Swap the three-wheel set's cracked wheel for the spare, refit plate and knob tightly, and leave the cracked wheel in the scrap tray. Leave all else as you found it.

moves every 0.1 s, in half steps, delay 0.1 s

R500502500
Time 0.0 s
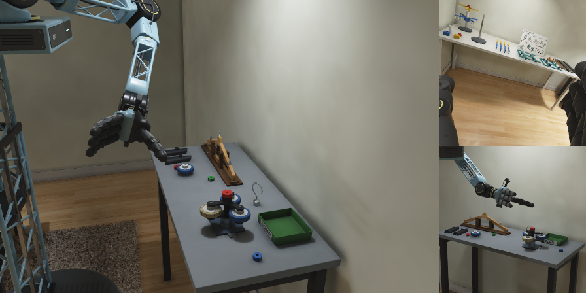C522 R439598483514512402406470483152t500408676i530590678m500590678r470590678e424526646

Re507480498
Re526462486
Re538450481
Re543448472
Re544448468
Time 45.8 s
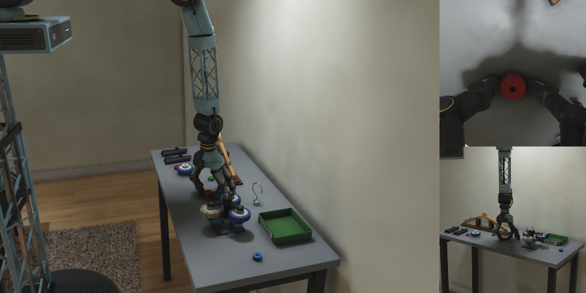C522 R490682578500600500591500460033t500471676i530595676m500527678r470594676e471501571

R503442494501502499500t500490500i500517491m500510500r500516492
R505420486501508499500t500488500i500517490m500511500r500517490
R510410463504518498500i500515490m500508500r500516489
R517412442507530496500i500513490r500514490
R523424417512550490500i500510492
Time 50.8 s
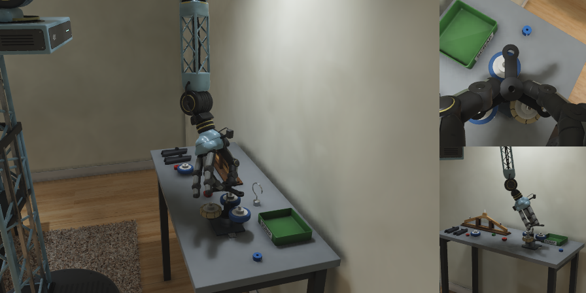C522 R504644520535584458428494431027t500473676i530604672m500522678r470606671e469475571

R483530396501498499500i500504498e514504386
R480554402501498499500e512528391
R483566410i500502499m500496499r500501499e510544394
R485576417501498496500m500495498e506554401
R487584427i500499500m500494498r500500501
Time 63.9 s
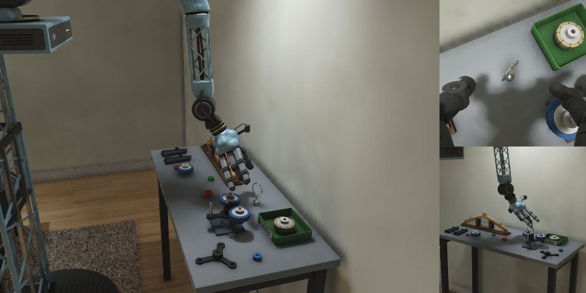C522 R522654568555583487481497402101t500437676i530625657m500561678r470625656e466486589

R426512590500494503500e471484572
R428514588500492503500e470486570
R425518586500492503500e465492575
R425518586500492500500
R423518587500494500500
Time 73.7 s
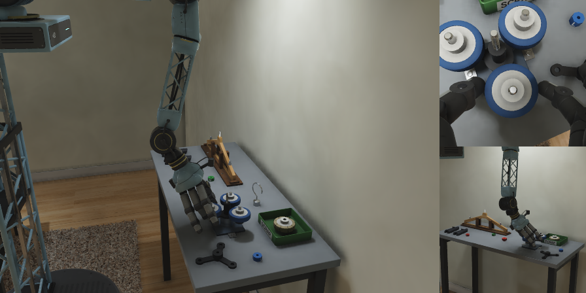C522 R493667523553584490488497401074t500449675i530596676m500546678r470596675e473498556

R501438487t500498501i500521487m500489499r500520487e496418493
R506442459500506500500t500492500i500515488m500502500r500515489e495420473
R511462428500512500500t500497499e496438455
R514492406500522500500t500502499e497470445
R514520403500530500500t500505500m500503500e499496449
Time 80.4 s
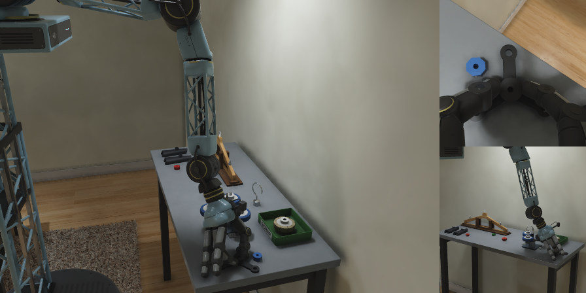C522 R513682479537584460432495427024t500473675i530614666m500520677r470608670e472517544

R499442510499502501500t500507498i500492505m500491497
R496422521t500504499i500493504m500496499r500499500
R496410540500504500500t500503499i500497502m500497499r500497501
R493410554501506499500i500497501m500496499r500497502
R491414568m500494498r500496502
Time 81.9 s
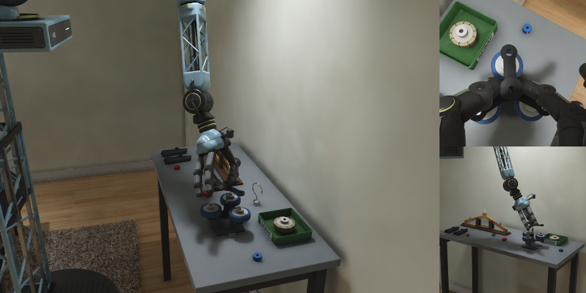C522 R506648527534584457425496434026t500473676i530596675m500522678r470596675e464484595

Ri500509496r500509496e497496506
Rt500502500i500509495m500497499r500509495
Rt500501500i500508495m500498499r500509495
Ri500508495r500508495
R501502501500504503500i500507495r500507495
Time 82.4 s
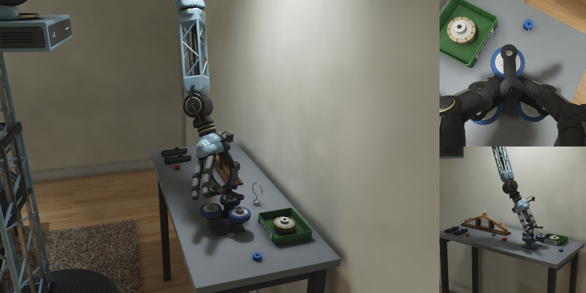C522 R506649527534584457425496434027t500472676i530609669m500522678r470610668e464486596

R503502503500506503500i500506496r500505496
Rt500502499i500503498m500497499r500503498
Rt500503499m500496499r500501500
R500508500499500501500i500498501r500499501
R500516500i500497502r500497502
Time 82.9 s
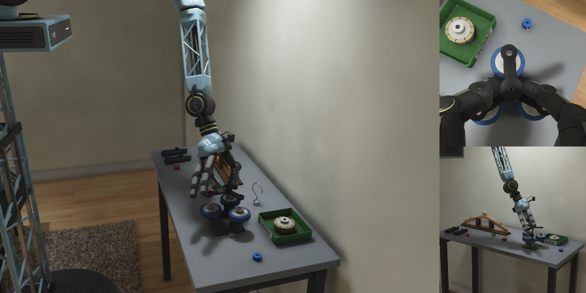C522 R506649527531584456423495436027t500473676i530614665m500522678r470615665e463487599

R500528503i500497502
R500538500r500498501
R501538499
R499530499
R500522500
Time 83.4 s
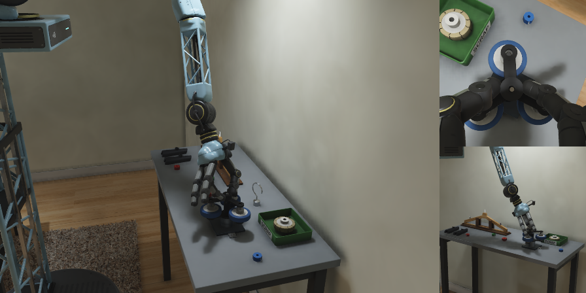C522 R506657527531584455424494436027t500473676i530611667m500522678r470611667e463495599

R500520500
hold
R500506500
hold
hold
R500504500500498500500
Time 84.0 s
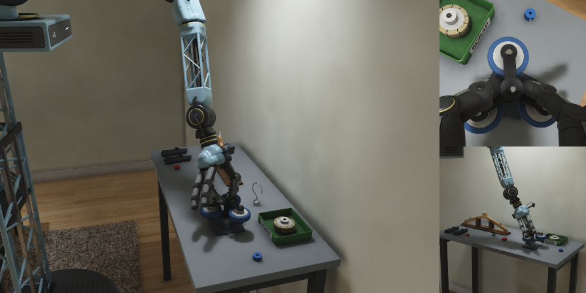C522 R506659527531584455424494436026t500473676i530611667m500522678r470611667e463497599

Rt500501500m500499500
R500502500500498500500t500499500m500501500
hold
R500504500t500498500m500501500
R500500500m500501500
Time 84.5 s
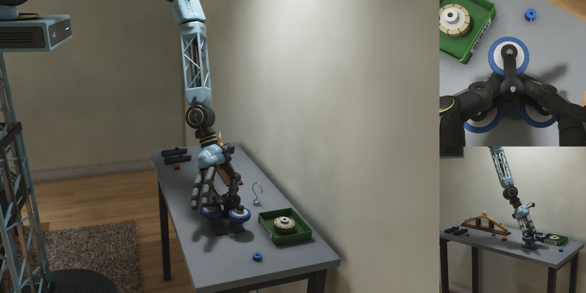C522 R506659527532584456424494435029t500472676i530611667m500524678r470611667e463497598

R500486500t500496500m500503500
R500470503501496501500t500493500i500504497m500508500r500504497
R492454520504480504500t500490500i500509494m500511500r500509494
R484448540509460508500t500489500i500510492m500512500r500510493
R478460561512440511500t500490500i500507494m500511500r500508494
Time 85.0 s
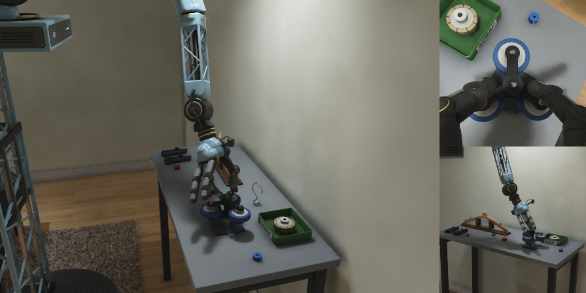C522 R504651532535586462434494425049t500462676i530620661m500535678r470620661e465483590

R474478574513428515500t500494500i500504496r500504496e511408401
R473496584513420521500i500505496r500503497
R474506586511414524500r500502498
R474514586508408527500i500505496r500503497
R474524586504404531500
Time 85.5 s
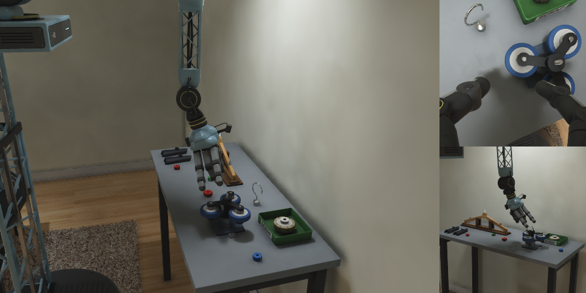C522 R498649553533594495499495400062t500457676i530623659m500541678r470621660e468471570

R477534588498400531500i500502498r500505496
R478546587494400530500r500503497
R480560580491402527500r500504496
R482576568487410523500r500502498
R487582551486424517500r500501499
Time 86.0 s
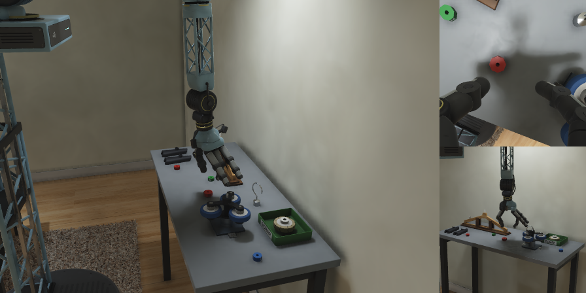C522 R492661574507600505576498435062t500457676i530625657m500542678r470624657e471480565

R491574533489444512500
R498552514493466507500
R499528501496486502500
hold
hold
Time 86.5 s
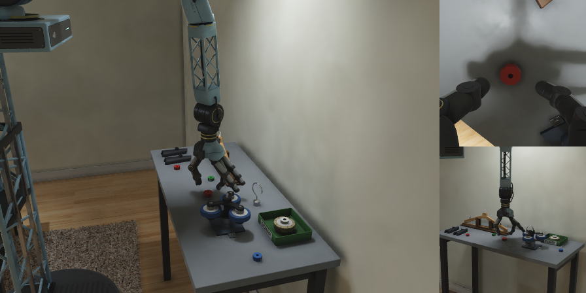C522 R490673578500600500591500459062t500457676i530625657m500542678r470624657e471492569

hold
R499518499501502501500t500503500m500497500
R497534503t500506500m500494500
R497544503500502500500t500509500m500491500
R500540503t500511500m500489500
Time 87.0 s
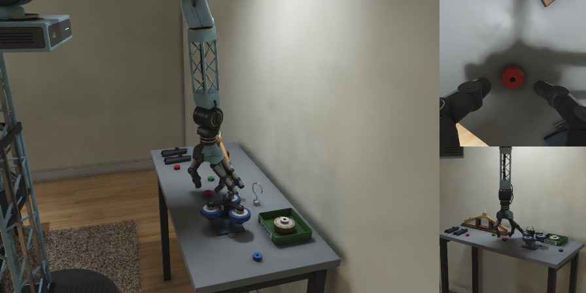C522 R490678578500600500591500458052t500461676i530625657m500536678r470624657e472497569

R500532500t500512500m500488500
R501522499t500508500m500493500
Rt500506499i500498502m500491498r500498502
R500506500t500501500i500500499m500499500r500501500
Rt500505499i500499501m500493498r500499501
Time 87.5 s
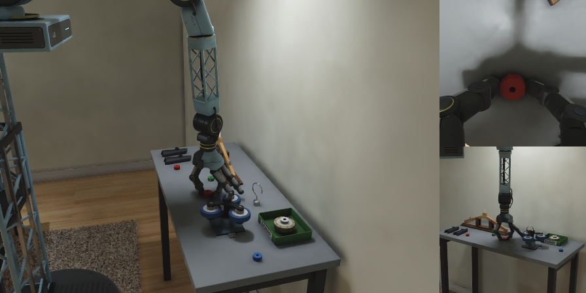C522 R490682578500600500591500458031t500472676i530623658m500525678r470624657e472501569

Rt500513496i500495504m500480493r500495504
Rt500521492i500493506m500468486r500492506
Rt500522491i500492506m500469486r500493506
Rt500522492i500492506m500470487r500495504
Rt500520493i500492506r500497502
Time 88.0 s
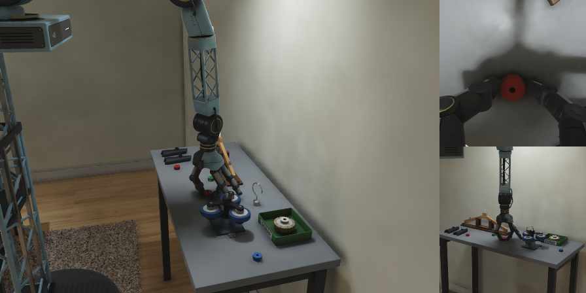C522 R490682578500600500591500458027t500473675i530615665m500523677r470613667e472502569

Ri500492505r500496502
Ri500492505m500471488r500497502
R500500500i500492505r500495503
R501488499500494500500t500519493i500492505r500494504e501466490
R501474499500482500500i500492504r500496502e502452480
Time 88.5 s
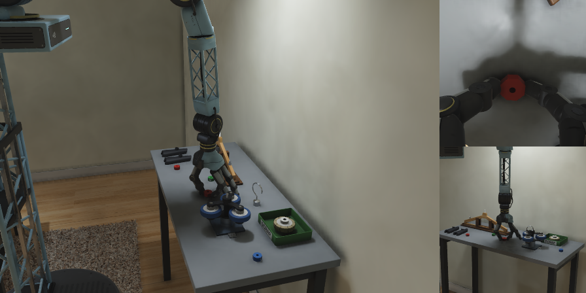C522 R490681578500600500591500459027t500473675i530603673m500524677r470606672e472501569

R504458490500458500500m500472488r500497501e503442470
R507450484500436500500e502432463
R508452474500418500500t500519494i500497501r500496502
R507454466500408500500i500497501r500494503
R510458463499404501500
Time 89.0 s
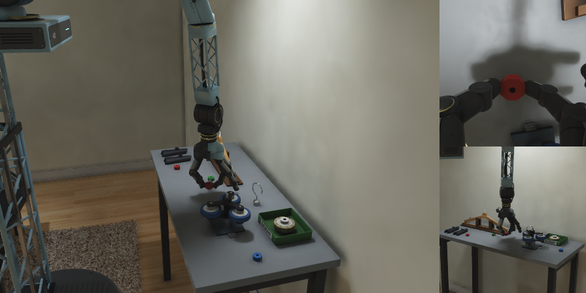C522 R491669574501600500599499516027t500473675i530595676m500524677r470600674e472489559

R513464463499404501500
R512470464500408503500t500518494m500472489r500497501e494468381
R513472466501412501500m500473489e490472386
R510476466500416500500m500474490e487478400
R510478469500420500500t500517494
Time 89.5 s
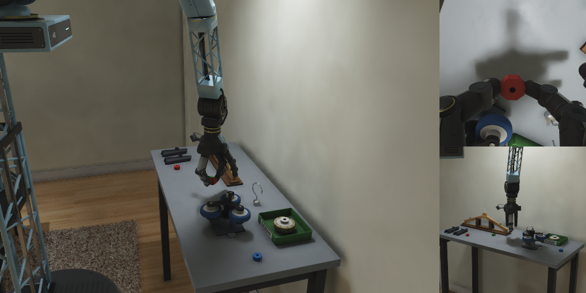C522 R494661564500600500556500583027t500473675i530595676m500524677r470595676e471485534

R509480470500420500500
R509482470501420501500m500474490
R509482470500420500500
R510484469500422500500e481484435
R510484471500424500500e480484437
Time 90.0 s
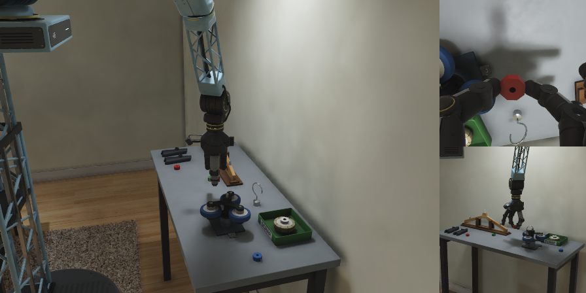C522 R497655557500600500488500599027t500473675i530595676m500524678r470595676e468484517

R509486467500424500500e478484438
R509484467500424500500t500516494m500475490e477484440
R510486469500424500500e472492430
R512486467500424500500e474494437
R512486464500422500500e476488447
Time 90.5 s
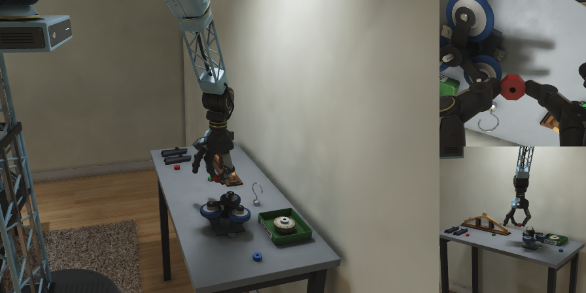C522 R499651548500600500429500570027t500474675i530595676m500524678r470595676e462485502

R512486467500424500500e479484458
R512488467500426500500e478486457
R512488464500426500500e478486460
R512488461500426500500e476486458
R513490460500426500500e475490457
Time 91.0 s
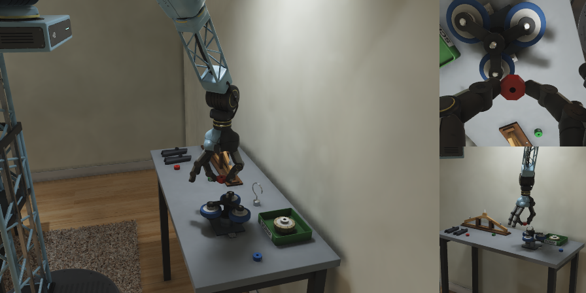C522 R503647539500600500401500510027t500474675i530595676m500524678r470595676e458485491

R514494459500426500500e469502446
R514498456500428500500e461518433
R514504453500432500500e457530429
R510514463500444500500e469526451
R506526479501458499500e485516478
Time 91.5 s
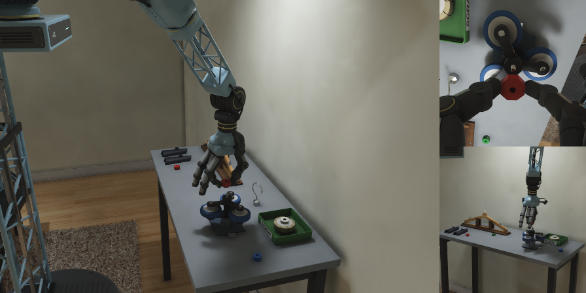C522 R506647528499600500412500452027t500474675i530595676m500524678r470595676e450493477

R504524493499476499500e493504490
R501512499499492499500e499490499
Re499486499
hold
R500502500
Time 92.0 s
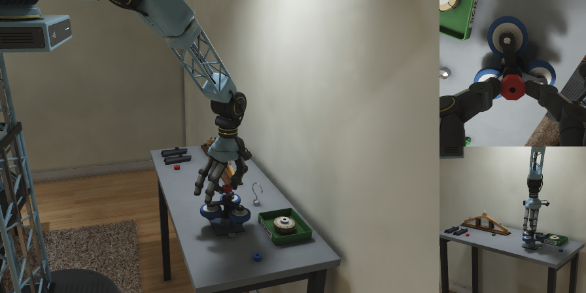C522 R506650528500600500418500443027t500474675i530595676m500524678r470595676e449496477

hold
hold
R500508500
R501516501
R501522501
R500524500
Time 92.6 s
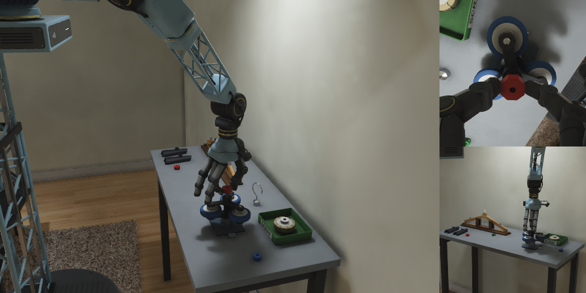C522 R507651527500600500418500443027t500474675i530595676m500524678r470595676e450498477

hold
R499508501
hold
Rt500518494m500474489
R500506500500504500500t500519493m500471488
R499506501500532500500t500520493m500470487e518458528
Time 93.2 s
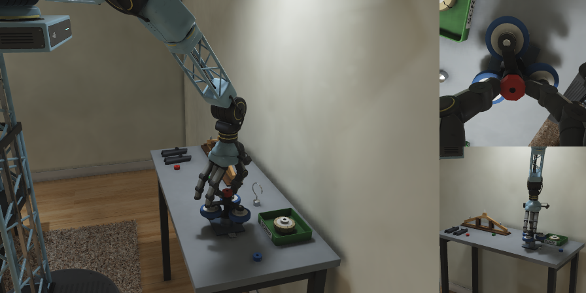C522 R507653527500600500418500443027t500474675i530595676m500524677r470595676e450499478

R499506501500568500500e542424570
R499506501500588500500e555406604
R500504500500594500500e544422594
R500504500500596500500
R500504500500596500500
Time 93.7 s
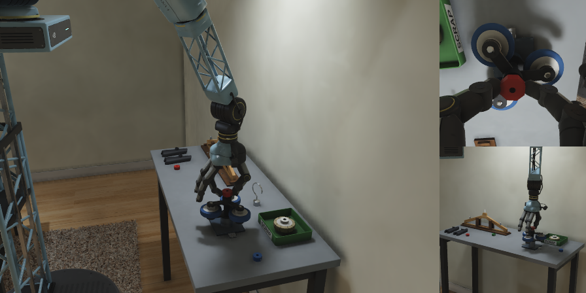C522 R507653527500600500400500503027t500474675i530595676m500523677r470595676e460485497

R500504500500598500500
R500504500500602500500
R500504500500604500500
R501504499500608500500
R501504499500610500500
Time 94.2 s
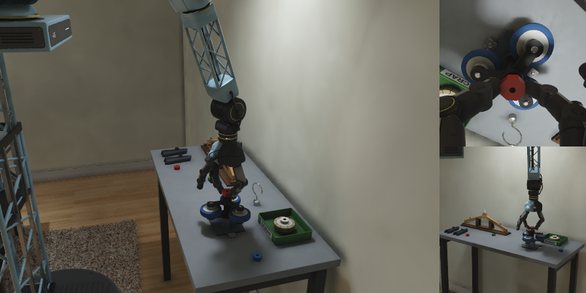C522 R506653527500600500440500580027t500474675i530595676m500524677r470595676e465480509

R501504499500612500500
R501504499500612500500
R501504499500614500500
R501504499500614500500
R501504499499612501500
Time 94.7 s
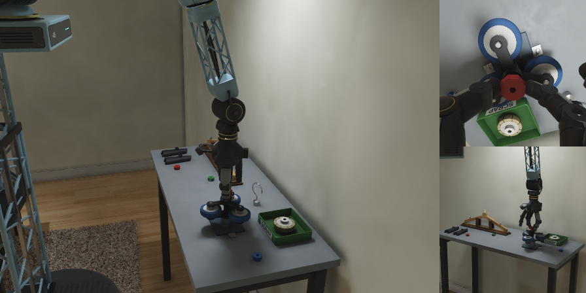C522 R507653527500600501534499594027t500474675i530595676m500524677r470595676e468478521

R501504499500612500500
R500504497500612500500
R500504497500612500500
R500506497500612500500
R500504497500612500500
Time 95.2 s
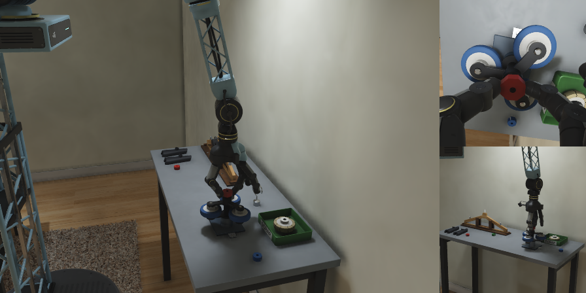C522 R507654527500600500597500522027t500474675i530595676m500524677r470595676e470477531

R500504497500614500500
R500506497500614500500
R500504497500612500500
R500504497501612501500
R500506497501612501500
